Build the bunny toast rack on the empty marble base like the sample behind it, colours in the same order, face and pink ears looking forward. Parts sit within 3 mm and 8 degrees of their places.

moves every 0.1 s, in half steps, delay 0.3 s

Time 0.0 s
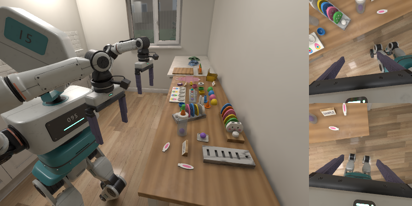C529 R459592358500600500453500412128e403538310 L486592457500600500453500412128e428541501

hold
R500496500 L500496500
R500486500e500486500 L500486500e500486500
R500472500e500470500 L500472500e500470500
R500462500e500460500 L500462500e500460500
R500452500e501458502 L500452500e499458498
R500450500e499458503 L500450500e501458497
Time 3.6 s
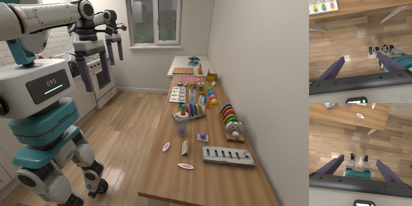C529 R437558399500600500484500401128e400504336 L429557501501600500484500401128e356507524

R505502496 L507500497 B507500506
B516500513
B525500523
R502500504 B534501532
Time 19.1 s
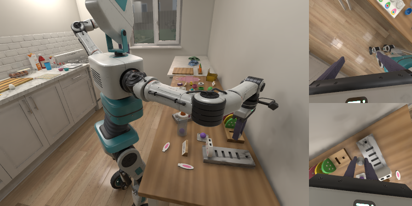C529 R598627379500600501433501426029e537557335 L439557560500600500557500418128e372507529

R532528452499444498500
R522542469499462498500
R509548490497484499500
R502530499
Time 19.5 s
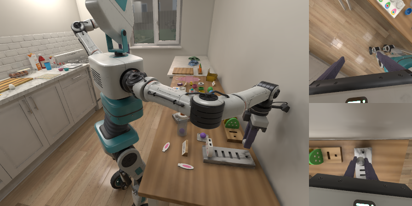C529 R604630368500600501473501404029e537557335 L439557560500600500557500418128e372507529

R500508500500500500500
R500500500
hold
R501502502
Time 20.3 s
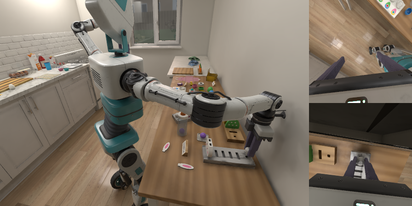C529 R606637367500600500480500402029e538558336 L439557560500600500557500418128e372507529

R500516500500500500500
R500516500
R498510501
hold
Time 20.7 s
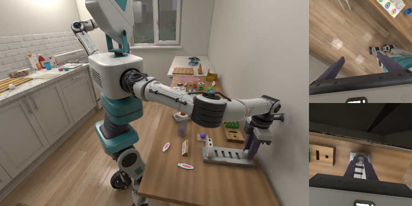C529 R606642367500600501481501402029e538558337 L439557560500600500557500418128e372507529

hold
R500500500500500500515
hold
hold
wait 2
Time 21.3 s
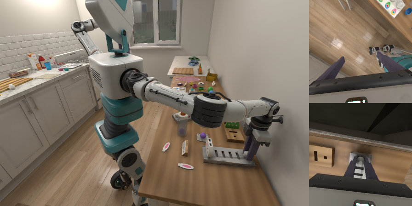C529 R606643367500600500481500402029e538558337 L439557560500600500557500418128e372507529

hold
R500496500
R500474500
R498448505
R491434525
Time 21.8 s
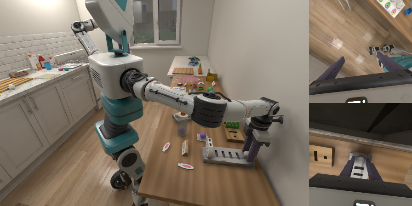C529 R605642367500600500481500402044e538558337 L439557560500600500557500418128e372507529

R486432549
R479448574e513480516
R476466593501502502478e521476524
R482476601
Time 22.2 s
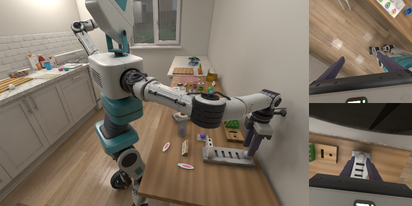C529 R604631371501600501481501402044e538557336 L439557560500600500557500418128e372507529

R492478603
R504478602
R517478601
R531478600500502500500
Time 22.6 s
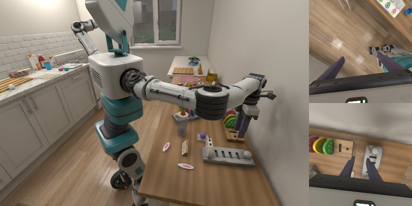C529 R600623391500600500480500402044e544551344 L439557560500600500557500418128e372507529

R543478595e541470591
R549484590
R552490582502500499500
R539510557
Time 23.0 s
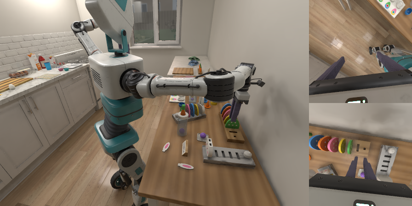C529 R605618414500600500479500402022e554545363 L439557560500600500557500418128e372507529

R524526531
R511522511
R503508501
R500500500
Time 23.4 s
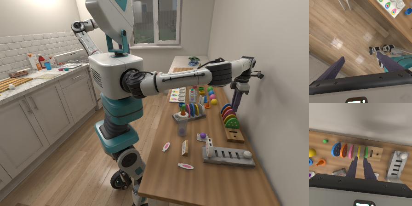C529 R614618429499600500479500402022e560546379 L439557560500600500557500418128e372507529

hold
R500502500
R502514499
R502530499
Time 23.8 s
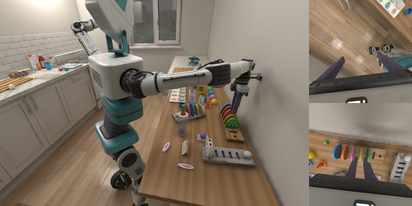C529 R615620430500600501479501402022e560546380 L439557560500600500557500418128e372507529

R500544500
R500550500
R502542499499500498500
R500532500499500498478
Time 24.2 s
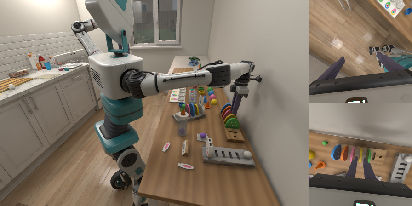C529 R615625430500600501479501402022e560549380 L439557560500600500557500418128e372507529

R498518501
hold
hold
hold
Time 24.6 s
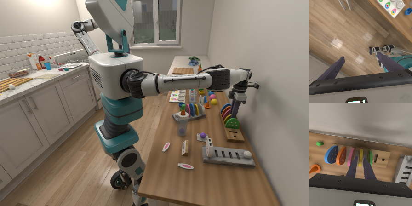C529 R615633430500600500479500402022e560552380 L439557560500600500557500418128e372507529

hold
R500496500
R500478500
R500454500
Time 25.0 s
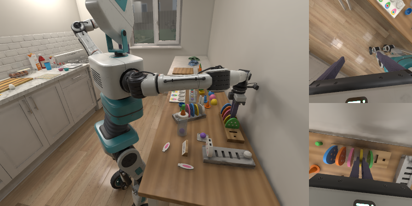C529 R615634430500600500479500402009e560552380 L439557560500600500557500418128e372507529

R499430498e494464496
R496416495500504500500
R485410480500516500500
R470418461499530503500
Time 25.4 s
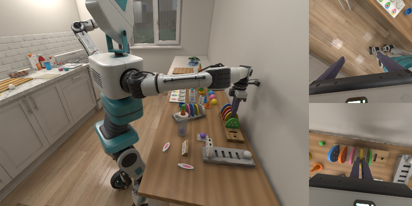C529 R615624430501600500479501402009e560547379 L439557560500600500557500418128e372507529

R457446440501544502500
R445478428501556502500
R441500423499562503500
R441512423499562503500
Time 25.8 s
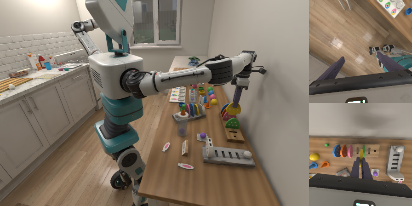C529 R608607420501600501453501412009e556541368 L439557560500600500557500418128e372507529

R441518423501560502500
R441520423501560502500
R441520423499562503500
R441518423499562503500
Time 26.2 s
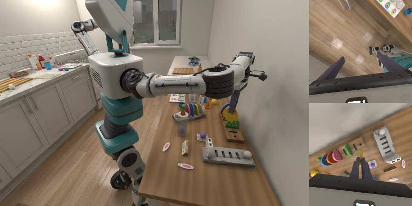C529 R596609405501600501421501438009e546546348 L439557560500600500557500418128e372507529

R441520423498560501500
R441526423498560501500
R445536426501558502500e429570456
R450548434501552502500e431564464
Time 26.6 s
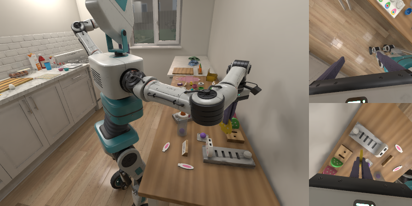C529 R583613387501600500402501481009e533558332 L439557560500600500557500418128e372507529

R468552461499534503500e451536477
R487548484498514501500
R498528496
hold
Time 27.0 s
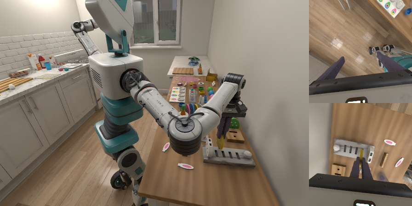C529 R573623374500600501402500518009e518570324 L439557560500600500557500418128e372507529

R500500500
hold
R501500502
R501504502
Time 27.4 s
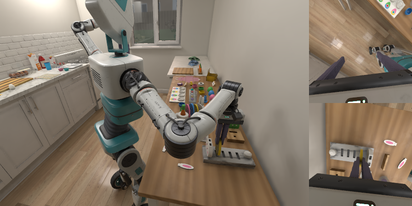C529 R572627373501600500402501520009e517571323 L439557560500600500557500418128e372507529

R501510502499500503500
R501512502
R500512500
R500514500
R500516500
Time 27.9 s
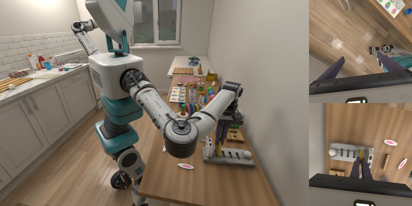C529 R572628374500600500402500520009e518570323 L439557560500600500557500418128e372507529

R500518500
R501518502
R501510502
hold
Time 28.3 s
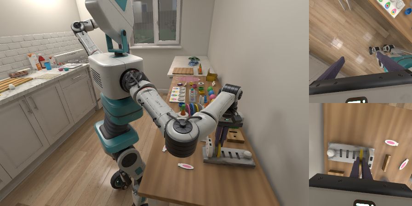C529 R572631373500600500402500520009e517570323 L439557560500600500557500418128e372507529

hold
R501502502502500499511
hold
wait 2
R500496500
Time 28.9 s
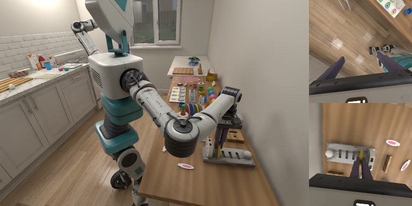C529 R572633373500600500402500520009e517570323 L439557560500600500557500418128e372507529

R499476498
R501454502500496500500
R513440516500484500500
R529438533500470500500
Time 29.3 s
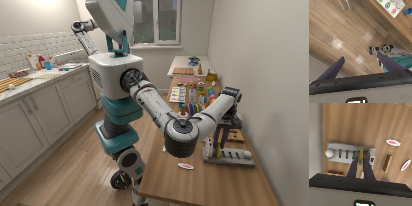C529 R572632374500600500402500520020e517570323 L439557560500600500557500418128e372507529

R542456547498456501500
R551476559500446500503
R553488562500442500500
R552492561500442500500
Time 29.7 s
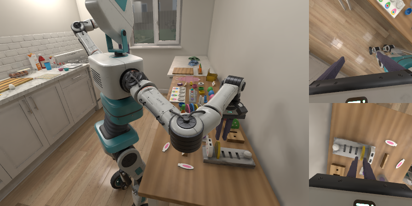C529 R578619380500600500400500498020e526563327 L439557560500600500557500418128e372507529

R554494560502442499500e553454553
R553496562502442499500
R553494562501442497500
R553496562501442497500
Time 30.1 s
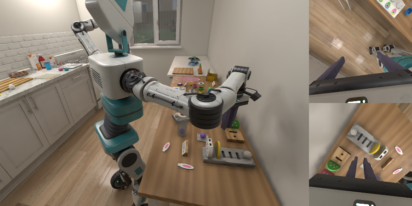C529 R588617392499600500409499459023e540552339 L439557560500600500557500418128e372507529

R554496560502442499500
R554498560500442500500
R552502561499442498500
R548510558501446497500e528490571
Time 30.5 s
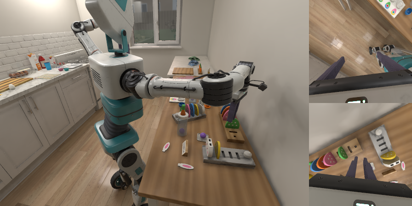C529 R600616406499600500436500424023e550546354 L439557560500600500557500418128e372507529

R535520542502462499500e521502554
R521526524500478500500e511510532
R510520509501488497500
hold
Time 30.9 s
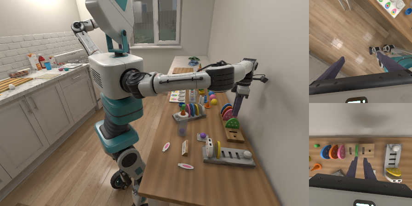C529 R612618420499600500474500403023e557544370 L439557560500600500557500418128e372507529

hold
R500500500500502500500
hold
hold
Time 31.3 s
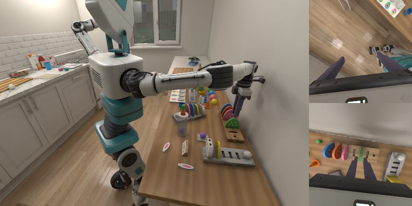C529 R613621421500600500480500402023e558545371 L439557560500600500557500418128e372507529

R501514497
R500530496
R500542496
R501546497
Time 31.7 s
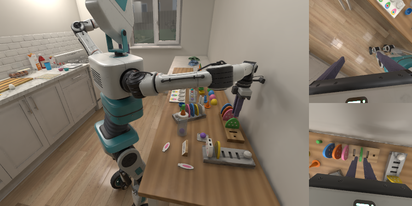C529 R613622421500600500479500402023e558546371 L439557560500600500557500418128e372507529

R500540500
R500530500500500500477
R500516500
R500506500
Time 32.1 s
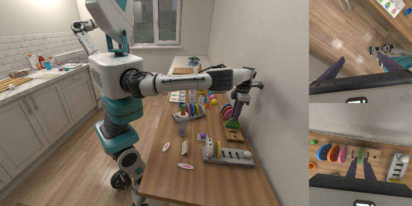C529 R613630420499600500479500402023e558550371 L439557560500600500557500418128e372507529

hold
hold
hold
R500496500
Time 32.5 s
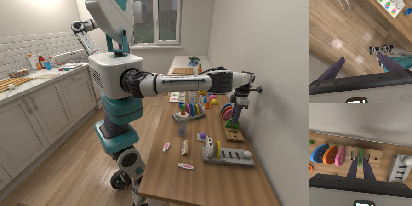C529 R613634421500600500479500402009e558551372 L439557560500600500557500418128e372507529

R500478500
R499456498500502500500
R495440483500514500500
R489432463500530500500
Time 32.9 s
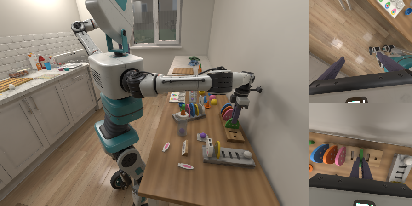C529 R613632421499600500479500402009e558550371 L439557560500600500557500418128e372507529

R482446447500546500500e476476449
R477466436500556500500
R475482430498560501500
R477490430499560503500
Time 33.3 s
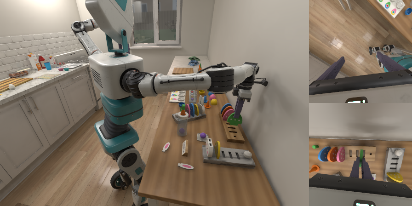C529 R611618413500600500458500409009e555545363 L439557560500600500557500418128e372507529

R477494430501560502500
R477496430500560500500
R477498430498560501500
R477500430498560501500
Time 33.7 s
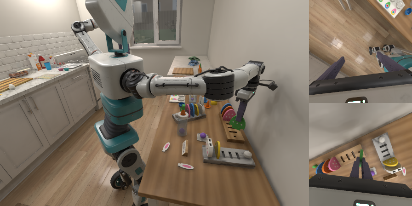C529 R605615395500600500418500443009e548547349 L439557560500600500557500418128e372507529

R477502430500560500500
R477508430500560500500
R477522431498560501500
R480536437498554501500
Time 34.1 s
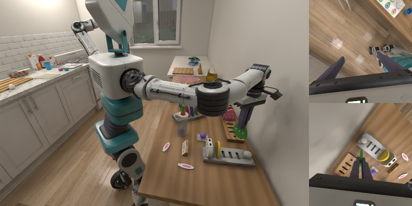C529 R600615382500600500402500480009e539553338 L439557560500600500557500418128e372507529

R487546460500534500500
R494546485500514500500
R499528498
hold
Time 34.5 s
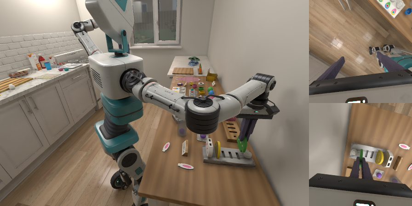C529 R596623369500600500402500518009e531560331 L439557560500600500557500418128e372507529

R500500500
hold
hold
R501506502
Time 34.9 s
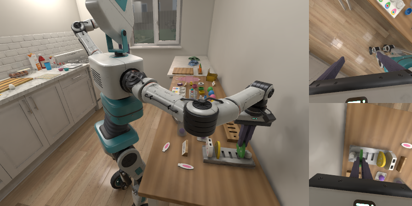C529 R596626368500600500402500520009e531560331 L439557560500600500557500418128e372507529

R499512503
R498514501
R497512499
R500514500503500501500
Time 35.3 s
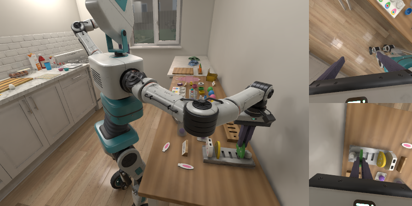C529 R596628369500600500402500519009e531560331 L439557560500600500557500418128e372507529

R500516500
R500518500
R500516500
R501510502
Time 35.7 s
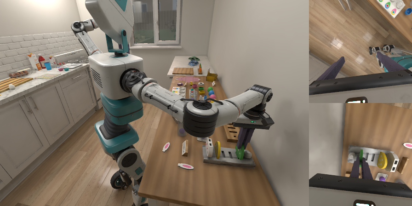C529 R596631369500600501402500519009e531560331 L439557560500600500557500418128e372507529

hold
hold
hold
R500502500500500500511
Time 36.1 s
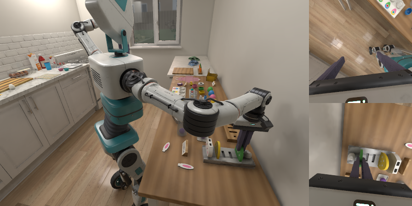C529 R596633369500600501402500519009e531560331 L438557560500600500557500418128e372507529

hold
hold
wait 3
R498486501
R500462500
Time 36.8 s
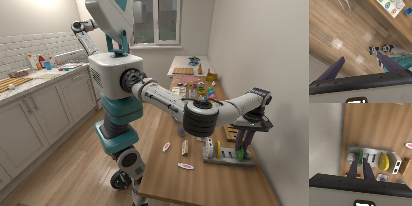C529 R596633369500600501402500519020e531560331 L439557560500600500557500418128e372507529

R504442514500492500500
R510436539500480500500
R520446568500468500500
R527468589498456501500
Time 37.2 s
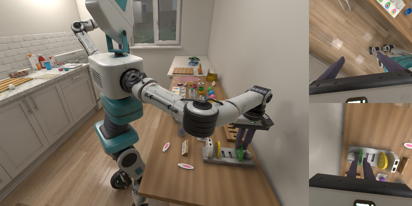C529 R596628369500600501402500519020e532560331 L439557560500600500557500418128e372507529

R529486599498450501503e557456563
R528492601500450500500e552458567
R528494601502450499500
R528496601502450499500
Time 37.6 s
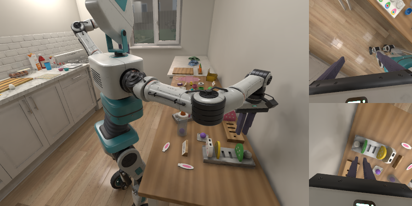C529 R600618385499600500400499490020e543551342 L439557560500600500557500418128e372507529

R530496600502450499500
R530494602502450499500
R530494602501448497500
R528496601501448497500
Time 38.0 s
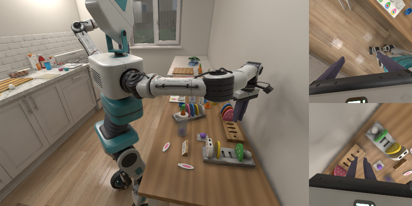C529 R607617408499600500412499453023e553545360 L439557560500600500557500418128e372507529

R528496601500450500500
R530496600500450500500
R530498596501452497500
R527504589501456497500
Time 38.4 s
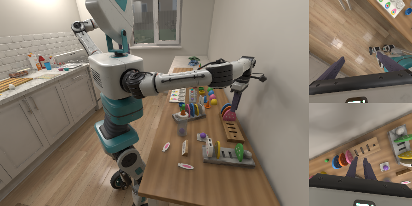C529 R613616431499600500437500422023e560545382 L439557560500600500557500418128e372507529

R524510577501460497500
R517522556501472497500
R511528532499484498500
R507518512499492498500
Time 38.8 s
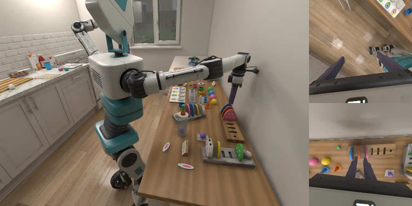C529 R619616452499600500468500405023e559549409 L439557560500600500557500418128e372507529

hold
hold
hold
R503500501
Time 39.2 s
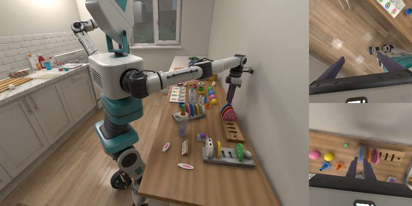C529 R620620458499600500480500402023e557553417 L439557560500600500557500418128e372507529

hold
R500508500
R504518498500502500500
R504524498
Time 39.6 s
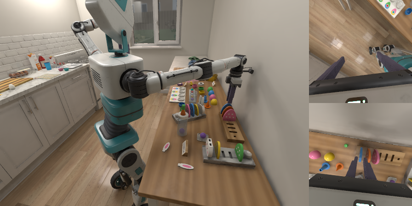C529 R621620458500600500479500402023e557553418 L439557560500600500557500418128e372507529

R503522501
R503524501
R500534500
R500530500
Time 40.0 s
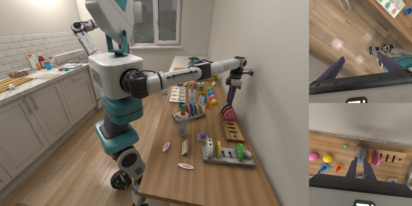C529 R621624458500600500478500402023e557556419 L439557560500600500557500418128e372507529

R500514500
hold
R500498500500500500477
hold
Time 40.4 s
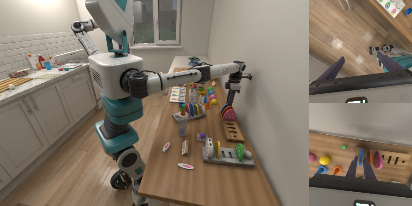C529 R621630458500600500478500402023e557559419 L439557560500600500557500418128e372507529

hold
hold
hold
hold
